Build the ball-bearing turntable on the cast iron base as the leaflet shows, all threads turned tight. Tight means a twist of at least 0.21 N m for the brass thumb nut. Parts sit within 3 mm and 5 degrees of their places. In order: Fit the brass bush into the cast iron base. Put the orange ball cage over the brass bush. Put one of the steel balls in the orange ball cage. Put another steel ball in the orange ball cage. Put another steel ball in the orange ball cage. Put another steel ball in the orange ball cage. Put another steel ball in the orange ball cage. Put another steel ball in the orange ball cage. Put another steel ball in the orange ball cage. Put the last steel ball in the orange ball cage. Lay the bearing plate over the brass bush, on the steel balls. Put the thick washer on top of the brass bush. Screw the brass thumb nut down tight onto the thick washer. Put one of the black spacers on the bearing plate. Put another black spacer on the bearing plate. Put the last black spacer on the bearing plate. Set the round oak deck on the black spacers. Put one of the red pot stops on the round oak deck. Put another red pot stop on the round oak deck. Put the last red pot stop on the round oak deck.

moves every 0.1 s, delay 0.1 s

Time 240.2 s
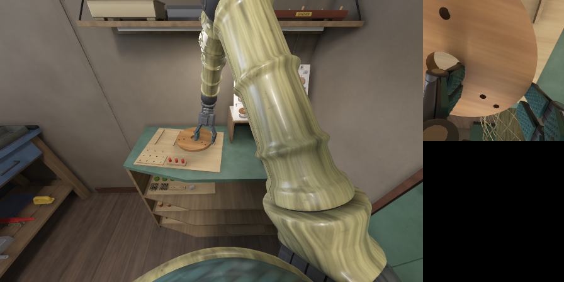C539 R492626406490593466596500472080e509487342

R547494475499504500500
R549494477499504500500
R550495478500504500500e527486490
R551495480500504500500e528487491
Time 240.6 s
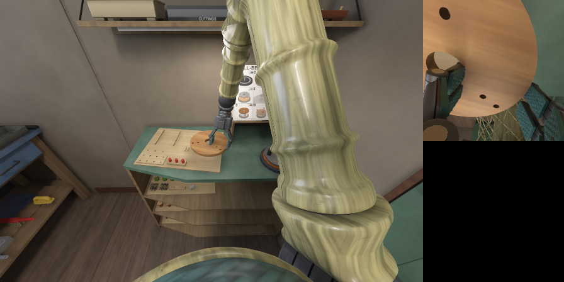C539 R513624395488593466594500466080e521479337

R551494482500504500500e529489492
R552494485500504500500e530491493
R553495487500504500500e531493494
R554495489500504500500e531494495
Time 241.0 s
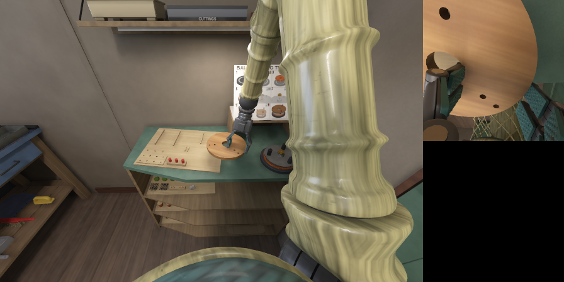C539 R535622387486593467592500460080e534474333

R554495490500504500500e530496496
R554494493501503500500
R555495495501504500500
R555495497500504500500
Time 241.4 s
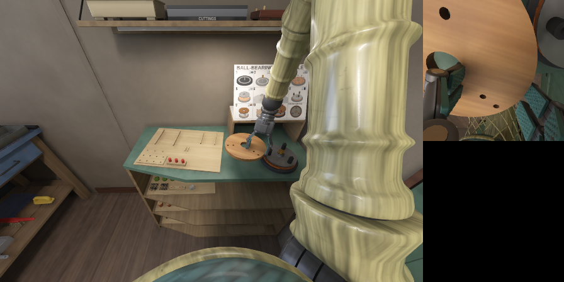C539 R559621383483593468589500454080e547471331

R555495499500504500500
R555495501500504499500
R554495502500504499500
R549497502501503500500
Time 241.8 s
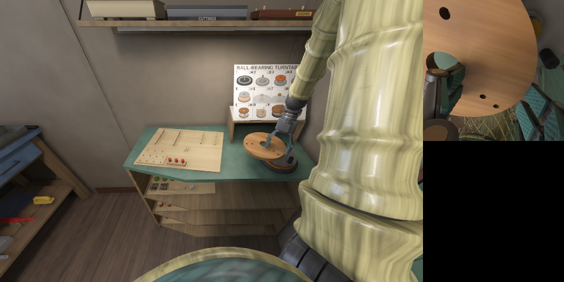C539 R582619382481593469586500449080e561472331

R543499502501503500500
R535501502500503499500
R526503501500502499500
R516506501
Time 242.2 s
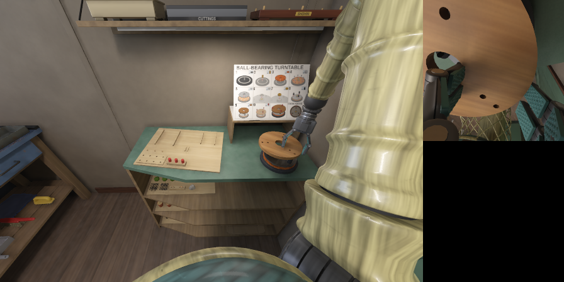C539 R601619383480593470583500444080e570475333

R509507500
R504504500
hold
R499498500501500501500
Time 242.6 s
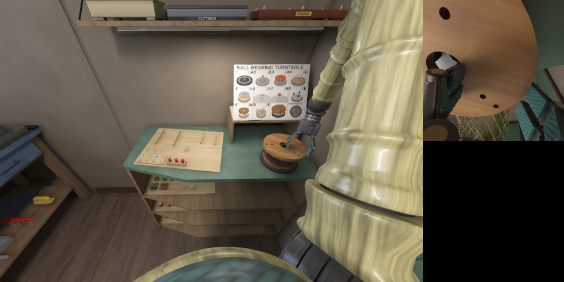C539 R606622383480593470583499444080e574478335

hold
hold
R499502500501500501500
R499504500502499501500
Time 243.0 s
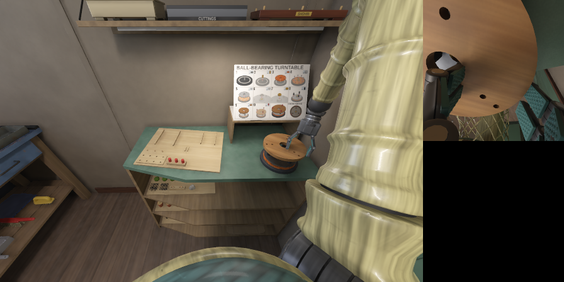C539 R606622383480593470583500444080e574478335

R499503500
hold
hold
hold
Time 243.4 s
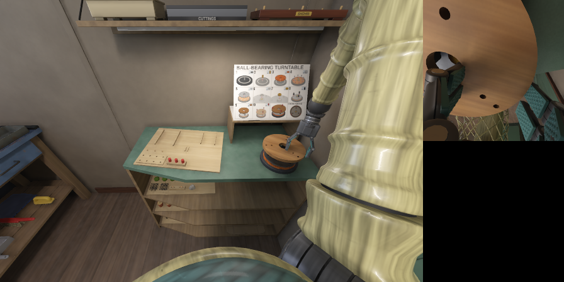C539 R606624383480593471583501445080e575478335

hold
R500498499
hold
R499497499
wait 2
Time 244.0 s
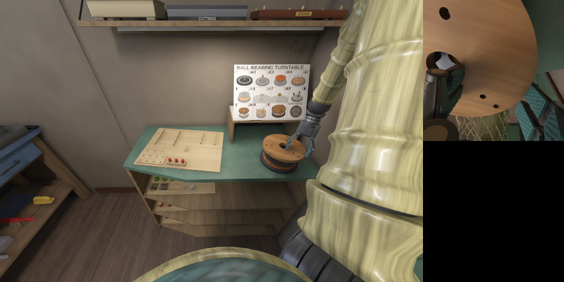C539 R606624383480593471583501445080e575478335

hold
R500499499
R500500499
R500501499501501500500
hold
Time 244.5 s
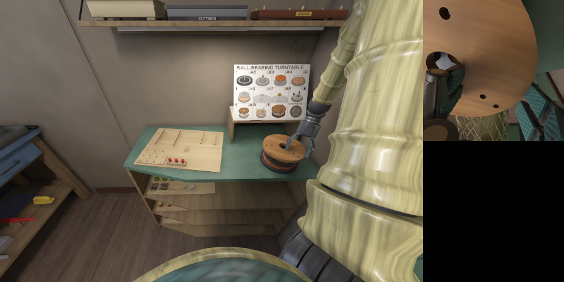C539 R606624383480593471583501444080e576478335

R499500499
R499501499500500501500
R499502500
R500504500
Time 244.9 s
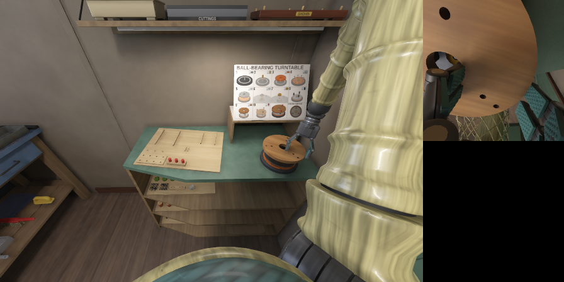C539 R606625383480593471583501444080e576479336

R500504500
R499504499
R499502499
hold
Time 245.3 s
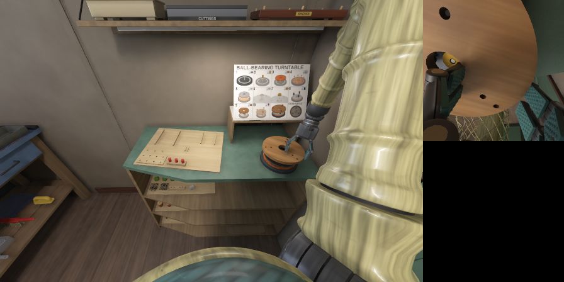C539 R606628383479593471583501444080e577480337

hold
R499500499500500500513
hold
hold
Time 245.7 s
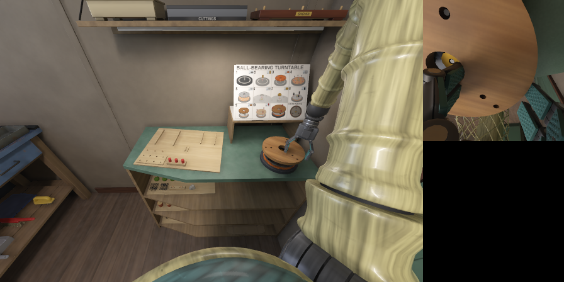C539 R606628383480593471583500444092e576480337

hold
hold
hold
R500490500
